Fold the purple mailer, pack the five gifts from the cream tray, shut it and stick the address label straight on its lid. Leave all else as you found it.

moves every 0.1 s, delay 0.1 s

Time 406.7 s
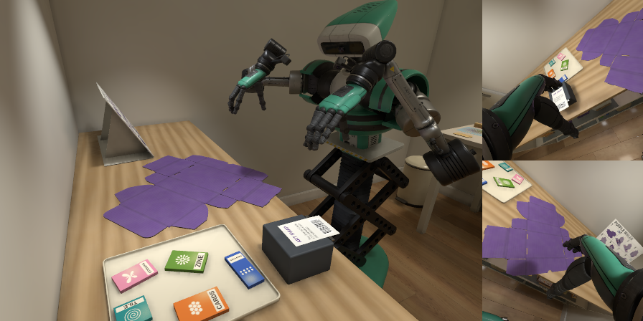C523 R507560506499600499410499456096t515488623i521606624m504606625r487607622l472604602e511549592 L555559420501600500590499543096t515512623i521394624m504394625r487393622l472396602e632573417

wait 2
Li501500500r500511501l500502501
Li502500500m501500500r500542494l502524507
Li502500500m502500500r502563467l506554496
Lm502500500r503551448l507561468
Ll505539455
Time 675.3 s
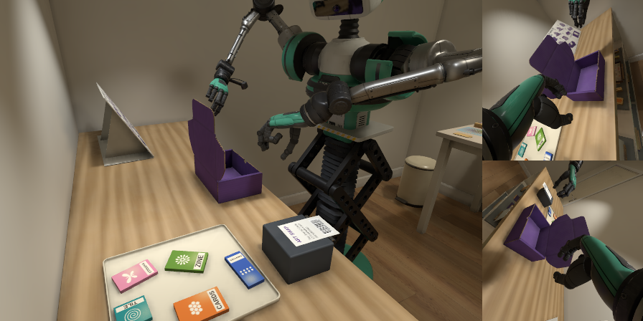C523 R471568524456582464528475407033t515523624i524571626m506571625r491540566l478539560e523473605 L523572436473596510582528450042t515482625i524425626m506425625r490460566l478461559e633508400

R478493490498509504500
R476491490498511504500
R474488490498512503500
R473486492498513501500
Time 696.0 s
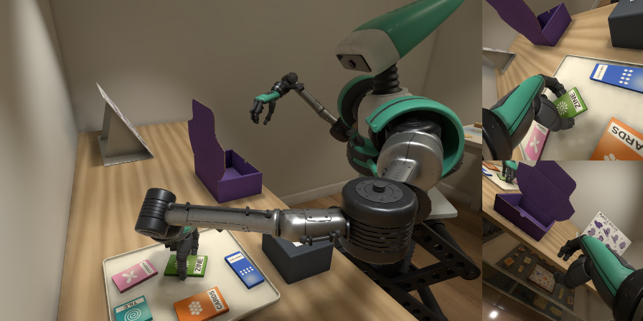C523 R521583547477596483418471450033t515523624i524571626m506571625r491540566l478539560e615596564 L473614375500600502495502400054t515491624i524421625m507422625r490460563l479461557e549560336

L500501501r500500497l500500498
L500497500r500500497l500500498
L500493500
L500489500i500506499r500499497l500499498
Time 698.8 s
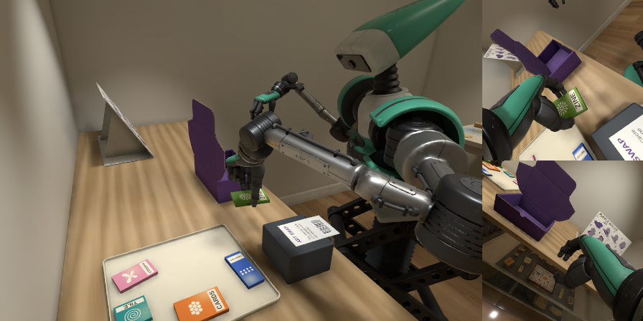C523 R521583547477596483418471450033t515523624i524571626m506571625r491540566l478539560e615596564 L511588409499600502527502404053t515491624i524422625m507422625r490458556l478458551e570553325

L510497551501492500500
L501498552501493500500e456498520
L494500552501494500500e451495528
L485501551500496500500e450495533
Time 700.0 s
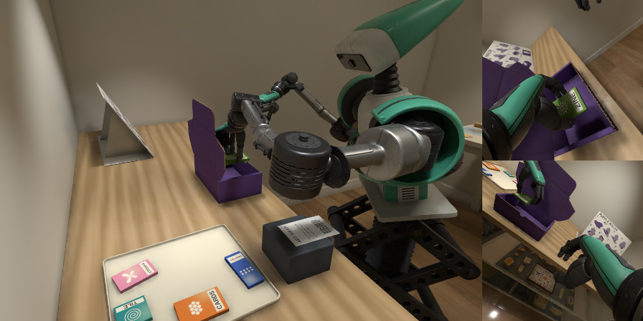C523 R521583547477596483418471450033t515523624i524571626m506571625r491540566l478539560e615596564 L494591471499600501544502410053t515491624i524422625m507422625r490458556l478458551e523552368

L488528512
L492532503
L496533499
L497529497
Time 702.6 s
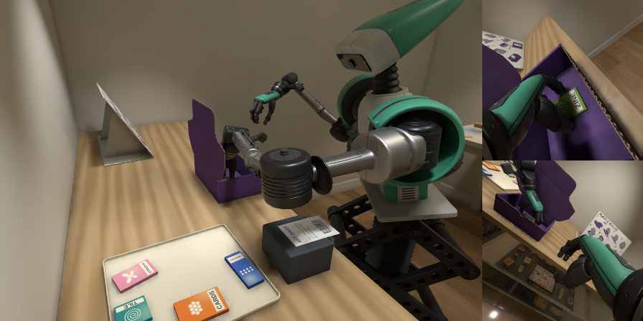C523 R521583547477596483418471450033t515523624i524571626m506571625r491540566l478539560e615596564 L488615476499600502544502410075t515501624i524411626m507411625r490460563l478460556e523562372

L500497500m499500500r500500502l500500502e499495500
L500490500t500498500r500500502
L500480500t500495500
L501468501t500494500l501500501
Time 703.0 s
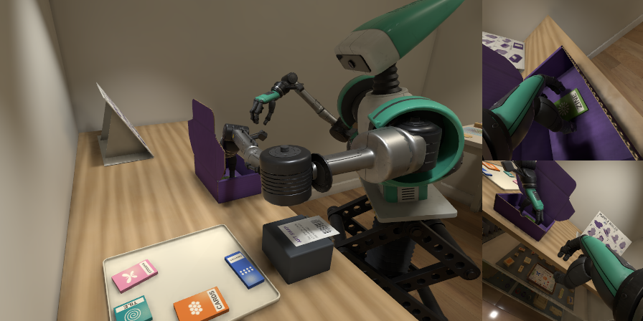C523 R521583547477596483418471450033t515523624i524571626m506571625r491540566l478539560e615596564 L488610476499600502544502410074t515500624i524411626m506411625r490460566l478460558e522559371

L504457501t500496500
L507455496
L511461488l500501501e505481487
L517473476500500499500
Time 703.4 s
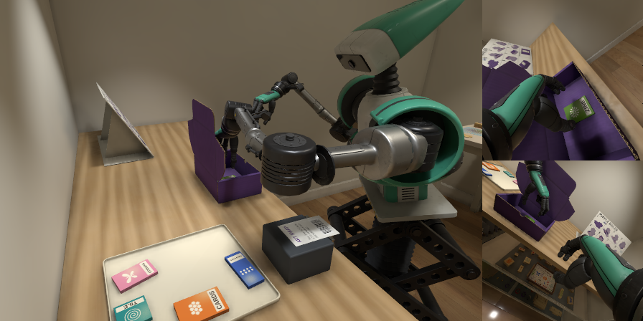C523 R521583547477596483418471450033t515523624i524571626m506571625r491540566l478539560e615596564 L491593474498600502544502410070t515496624i524411626m506411625r490460566l479461559e523552369

L523485463
L527493455
L528497452
L528498452
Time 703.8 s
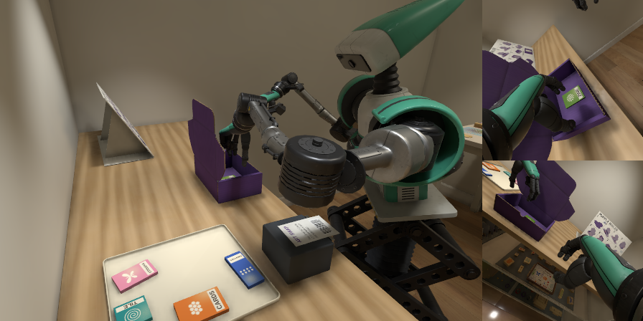C523 R521583547477596483418471450033t515523624i524571626m506571625r491540566l478539560e615596564 L502588456498600502544503410070t515496624i524411626m506411625r490460566l478461560e533551351

L528498452
L525497451
L520498450500499499500
L513499449
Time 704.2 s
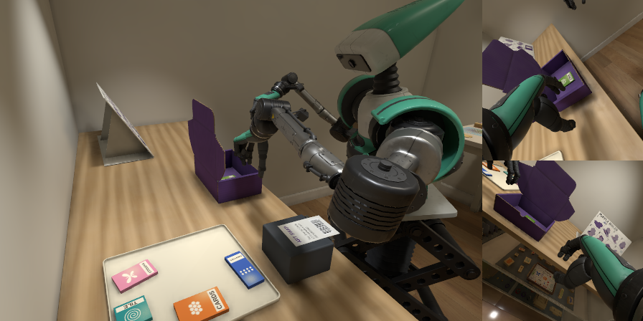C523 R521583547477596483418471450033t515523624i524571626m506571625r491540566l478539560e615596564 L513587435498600503545503411070t515496624i524411626m506411625r490460566l478461560e552552333

L505501447499500499500
L497502446
L491503445499499499500
L487503445
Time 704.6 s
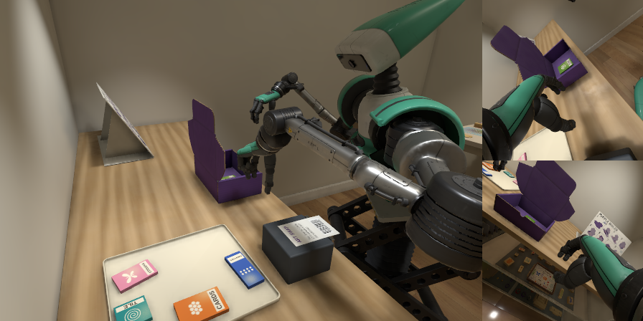C523 R521583547477596483418471450033t515523624i524571626m506571625r491540566l478539560e615596564 L513588412499600502545503411070t515496624i524411626m506411625r490460566l478461560e574552324

L483504447
L480505448499500500500e517503496
L477506449499499500500
L476505450499499500500
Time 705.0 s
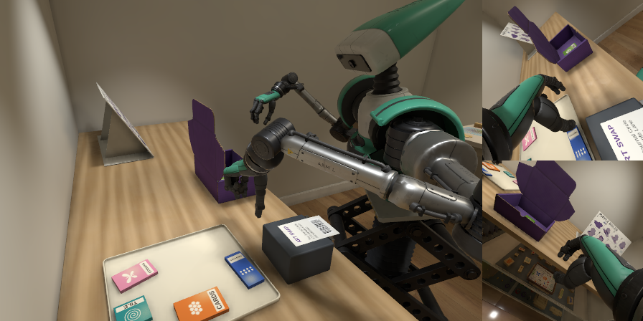C523 R521583547477596483418471450033t515523624i524571626m506571625r491540566l478539560e615597564 L504590390499600503546503411070t515496624i524411626m506411625r490460566l478461560e583553322

L476506449
L476505450
L477505450499499500500
L478508452
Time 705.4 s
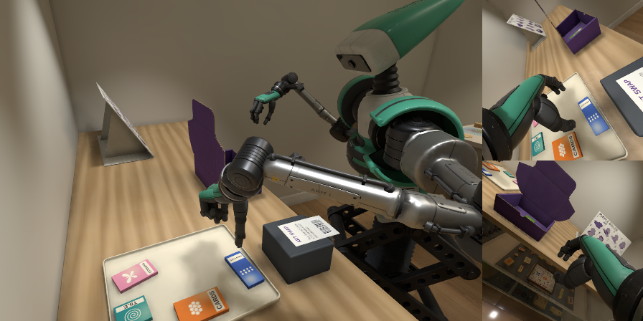C523 R521583547477596483418471450033t515523624i524571626m506571625r491540566l478539560e615596564 L493592365499600503547503412070t515496624i524411626m506411625r490460566l478461560e582553322

L479513457
L481520461
L484525465499499500500
L489522475
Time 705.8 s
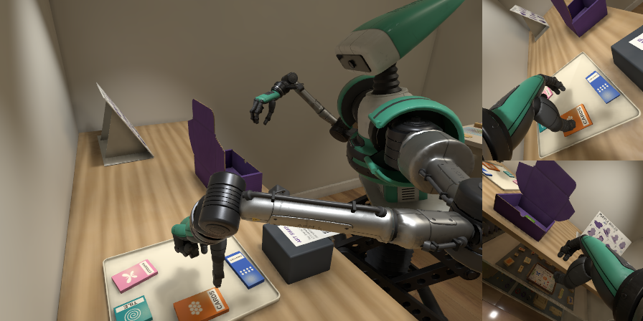C523 R521583547477596483418471450033t515523624i524571626m506571625r491540566l478539560e615597564 L485601349499600503547503412070t515496624i524411626m506411625r490460566l478461560e577554323

L495511489
hold
hold
hold
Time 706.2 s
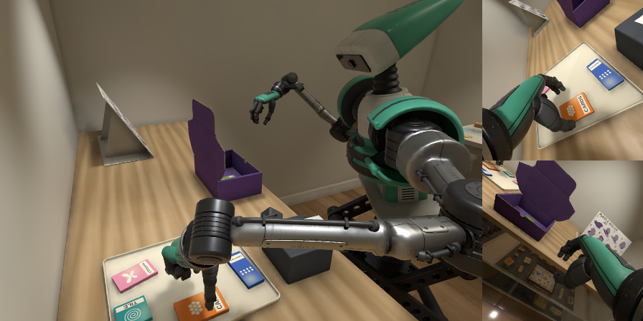C523 R521583547477596483418471450033t515523624i524571626m506571625r491540566l478539560e615596564 L484603348499600502547503412070t515496624i524411626m506411625r490460566l478461560e576554323

hold
L500512499499500500500t500497500m500501500
L500523499t500492500i499503500m500504499r500499498l501499499
L499523500t500498500i499500500m500501500r501500500l501500500
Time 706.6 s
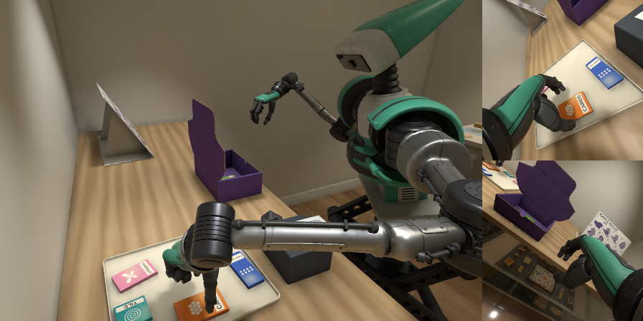C523 R521583547477596483418471450033t515523624i524571626m506571625r491540566l478539560e615596564 L484607348499600502547502412066t515493624i524412626m506412625r490460566l479461559e575554323

L500518500t500502500
L500513500i500499500r500500501
L501510500
L501506500
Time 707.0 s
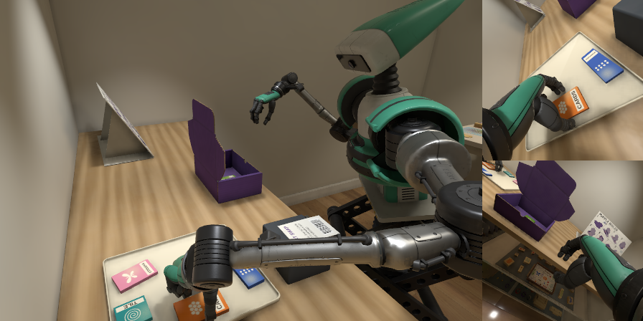C523 R521583547477596483418471450033t515523624i524571626m506571625r491540566l478539560e615596564 L484614348499600502547502412068t515494624i523412626m506412625r490460566l479461560e575555323

L500502500
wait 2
Lt500497500i500502500m500503500
Lt500491500i500507500m500508500
Lt500488500i500511500m500512500
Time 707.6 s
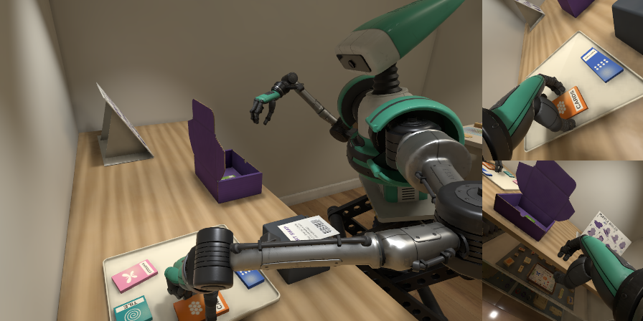C523 R521583547477596483418471450033t515523624i524571626m506571625r491540566l478539560e615596564 L484614348499600502547502412065t515494624i523414626m506414625r490460566l479461560e575555323

L500501500t500493500i501506500m500506500
Lt500494500i500501500m500501500r500500499
Lt500490500i500501500m500502499r500500497l500500498
Lt501486499i499503500m500505499
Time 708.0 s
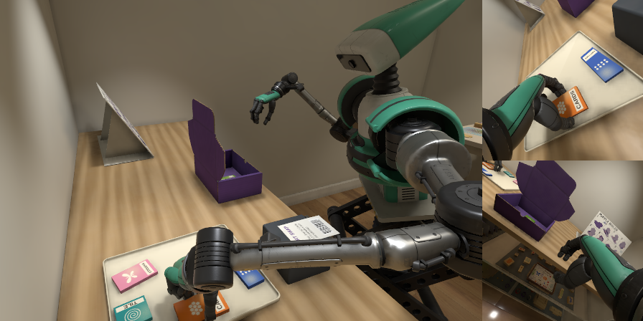C523 R521583547477596483418471450033t515523624i524571626m506571625r491540566l478539560e615597564 L484614348499600501547502412056t515490625i524419626m506419625r490460565l479461559e575555323

Lr500500497l501500497
Lt501486498i500506499m500507498r500500497
Lm500508498r500500497l501499497
Lr500500497
Lt500486499r500500497l500500498
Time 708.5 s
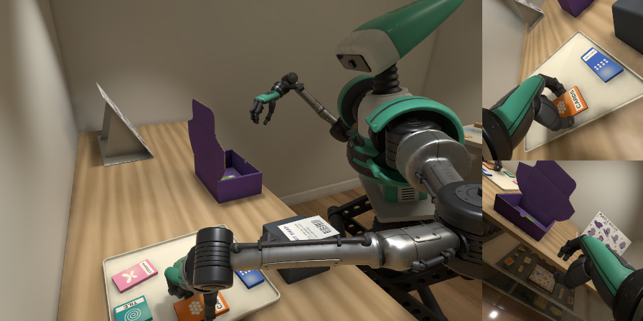C523 R521583547477596483418471450033t515523624i524571626m506571625r491540566l478539560e615596564 L484614348499600501547502412053t515488624i524420625m506420625r490460560l479460555e575555323

Lm500507499l500500498
Lr500499497l500500498
hold
hold
L500496500r499499499l500499499
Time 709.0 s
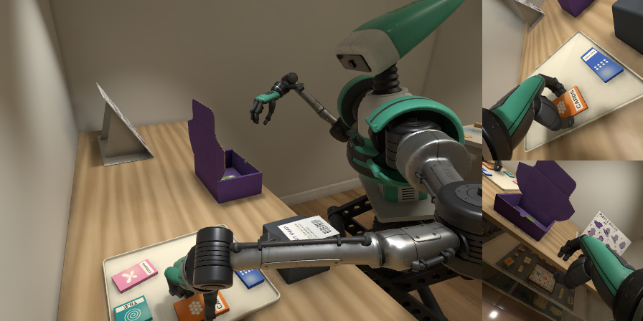C523 R521583547477596483418471450033t515523624i524571626m506571625r491540566l478539560e615596564 L484614348499600501547502412053t515488624i524420625m506420625r490459557l479460552e575555323

L500491500
L501484503
L503479508t501486499r500498499l500499499
L505473514
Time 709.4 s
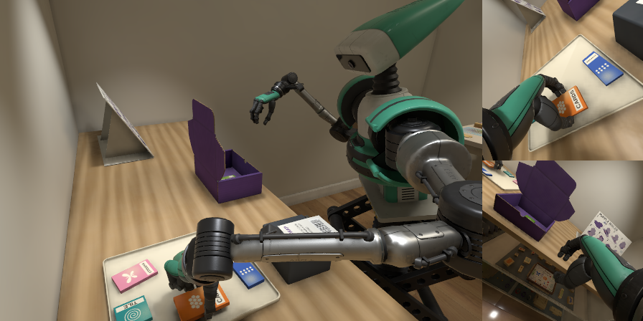C523 R521583547477596483418471450033t515523624i524571626m506571625r491540566l478539560e615596564 L484608349499600501547502412053t515488624i524420625m506420625r490458556l478459551e576554323

L507469519500501500500
L509468524
L513472530
L517479536501500500500
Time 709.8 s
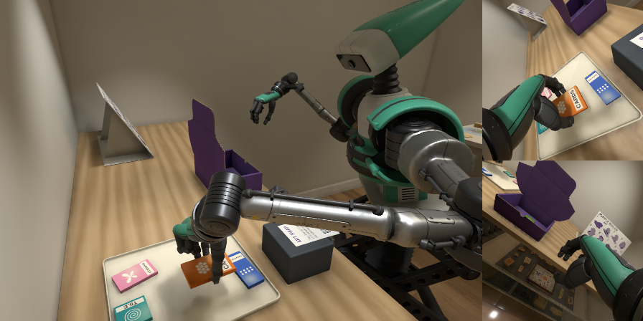C523 R521583547477596483418471450033t515523624i524571626m506571625r491540566l478539560e615596564 L490594361499600501547501412053t515488625i524420625m506420625r490457556l478459551e579553323

L520485542e509501498
L522490546e508502498
L524494548501501500500e506502499
L524494548
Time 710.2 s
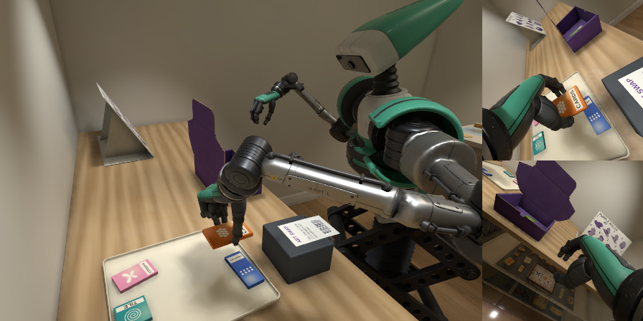C523 R521583547477596483418471450033t515523624i524571626m506571625r491540566l478539560e614596564 L498591379498600501546502411053t515488625i524420625m506420625r490457556l478459551e583553322

L525495548
L524495549
L523495550501501500500
L520496550
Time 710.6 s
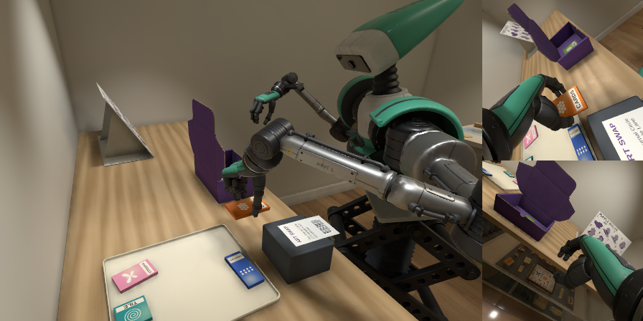C523 R521583547477596483418471450033t515523624i524571626m506571625r491540566l478539560e615597564 L509589400499600501546501411053t515488625i524420625m506420625r490457556l478459551e580553322

L517496551501501500500
L512497553
L506498554501501499500e453499515
L501499553e449496522
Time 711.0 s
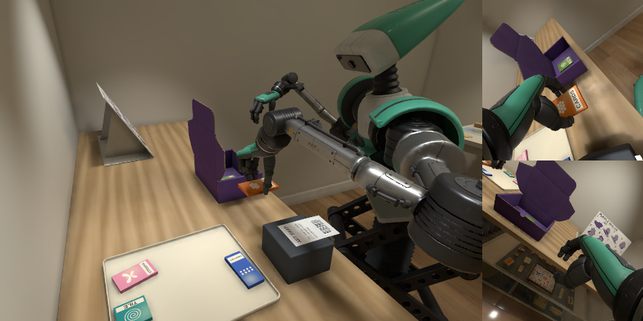C523 R521583547477596483418471450033t515523624i524571626m506571625r491540566l478539560e615596564 L514588422499600501545501411053t515488625i524420625m506420625r490457556l478459551e564553327

L496499551
L489501549
L481502548
L475503547
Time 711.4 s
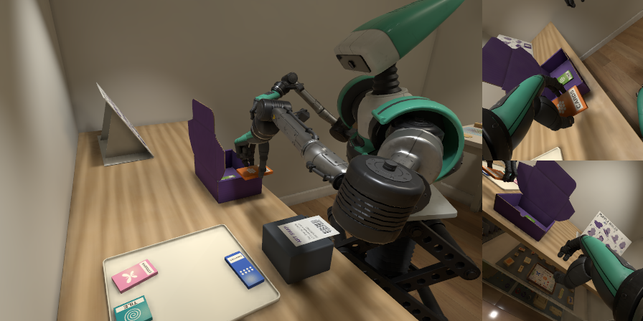C523 R521583547477596483418471450033t515523624i524571626m506571625r491540566l478539560e615597564 L509588444500600501545501411053t515488625i524420625m506420625r490457556l478459551e542552340

L473503547e462497542
L472503547500501501500e467496543
L472503545
L474507541
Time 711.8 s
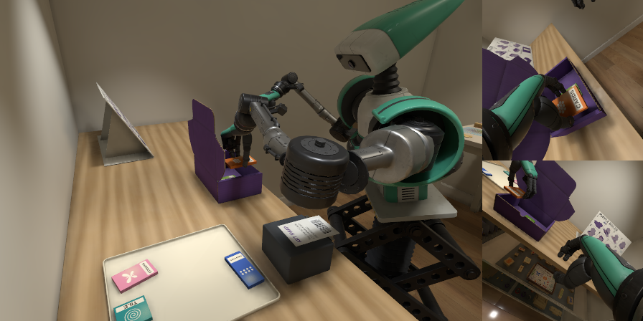C523 R521583547477596483418471450033t515523624i524571626m506571625r491540566l478539560e615596564 L498590464500600501544501410053t515488625i524420625m506420625r490457556l478459551e527551360

L477512534
L482519524
L487525513
L492531504
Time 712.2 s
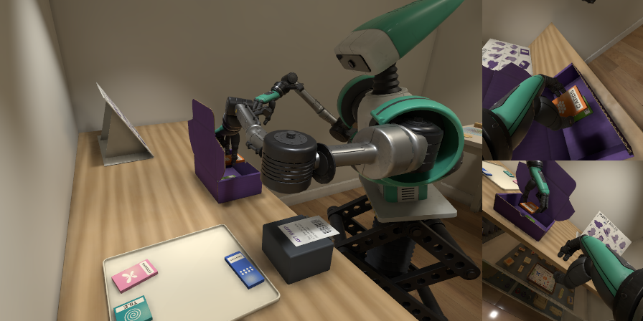C523 R521583547477596483418471450033t515523624i524571626m506571625r491540566l478539560e615596564 L490599476500600501544501410053t515488625i524420625m506420625r490457556l478459551e522555371

L495532499e501511499
L497529497
L498523498
L499518499
